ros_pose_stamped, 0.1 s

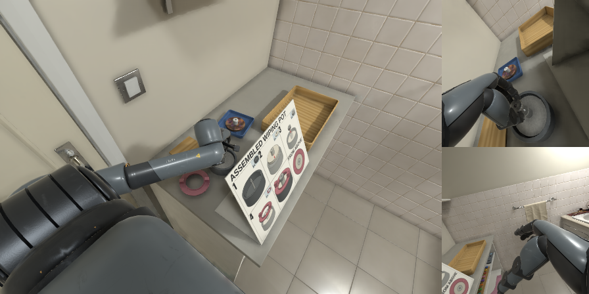R 485 -295 379, 45 65 -61, 88 -44 18, 96, tips 17 -13 122, 29 106 123, 6 107 125, -18 107 121. L 509 347 95, -1 2 -100, -94 -34 0, 24, tips 17 -26 124, 25 -66 125, 6 -67 124, -14 -42 57. Base. Head 38 49. Camera 112 48 695, 51 40 -76, 61 -79 0
right_pose: {position: {x: 0.4850, y: -0.2947, z: 0.3790}, orientation: {x: -0.742, y: -0.504, z: -0.413, w: 0.160}}
right_gripper: {position: 0.0960}
right_thumb: {thumb_x: 0.0168, thumb_y: -0.0126, thumb_z: 0.1220}
right_index: {index_x: 0.0291, index_y: 0.1059, index_z: 0.1235}
right_middle: {middle_x: 0.0056, middle_y: 0.1069, middle_z: 0.1246}
right_ring: {ring_x: -0.0180, ring_y: 0.1068, ring_z: 0.1211}
left_pose: {position: {x: 0.5093, y: 0.3470, z: 0.0949}, orientation: {x: -0.819, y: 0.574, z: 0.007, w: 0.005}}
left_gripper: {position: 0.0244}
left_thumb: {thumb_x: 0.0168, thumb_y: -0.0257, thumb_z: 0.1235}
left_index: {index_x: 0.0253, index_y: -0.0665, index_z: 0.1251}
left_middle: {middle_x: 0.0056, middle_y: -0.0667, middle_z: 0.1242}
left_ring: {ring_x: -0.0135, ring_y: -0.0424, ring_z: 0.0567}
base: {forward: 0.0000, left: 0.0000, turn_left: 0.000}
head: {pan: 0.659, tilt: 0.862}

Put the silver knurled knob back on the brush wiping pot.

right_pose: {position: {x: 0.4849, y: -0.2947, z: 0.3790}, orientation: {x: -0.742, y: -0.504, z: -0.413, w: 0.160}}
left_pose: {position: {x: 0.5093, y: 0.3477, z: 0.0928}, orientation: {x: -0.818, y: 0.574, z: -0.026, w: 0.008}}
left_gripper: {position: 0.0093}
left_thumb: {thumb_x: 0.0177, thumb_y: -0.0334, thumb_z: 0.1221}
left_index: {index_x: 0.0253, index_y: -0.0616, index_z: 0.1240}
left_middle: {middle_x: 0.0056, middle_y: -0.0647, middle_z: 0.1242}
left_ring: {ring_x: -0.0135, ring_y: -0.0425, ring_z: 0.0566}
